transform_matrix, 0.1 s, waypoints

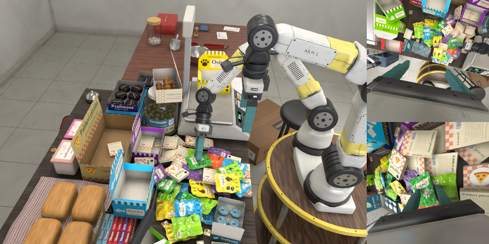R 594 -14 49, 5 51 -86, 15 -85 -50, 46. L 464 218 462, 0 0 -100, 0 -100 0, 110. Camera 600 996 1046, 5 -78 -63, -100 -9 3
right matrix: 0.987 0.150 0.048 0.594 0.105 -0.853 0.511 -0.014 0.118 -0.499 -0.858 0.049; gripper: 0.046
left matrix: 1.000 0.000 -0.002 0.464 0.000 -1.000 0.000 0.218 -0.002 0.000 -1.000 0.462; gripper: 0.110

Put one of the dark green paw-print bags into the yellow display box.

right matrix: 0.988 0.148 0.050 0.595 0.102 -0.856 0.507 -0.008 0.118 -0.495 -0.861 0.037
left matrix: 1.000 0.000 -0.001 0.464 0.000 -1.000 0.000 0.218 -0.001 0.000 -1.000 0.462
